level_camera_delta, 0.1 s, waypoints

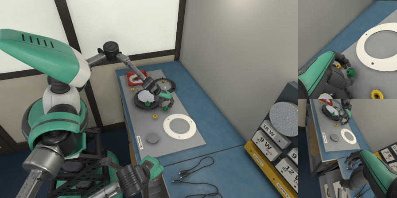R -15 649 291, 1 100 1, 50 -1 87, 47, tips 15 16 125, 24 77 125, 6 78 125, -10 40 66, -21 39 59. L 93 760 773, 0 100 1, -97 0 -25, 32, tips 15 -23 125, 24 -70 126, 6 -70 125, -10 -40 66, -21 -39 60. Base. Camera 1605, -1 67 74, 100 1 0

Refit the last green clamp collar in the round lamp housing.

R500500500500500500501t500500500i500499500m500500500r500500500l501500500 L500500500500499501489t500494500i500506500m500505500r500500499l500500500 B500500500
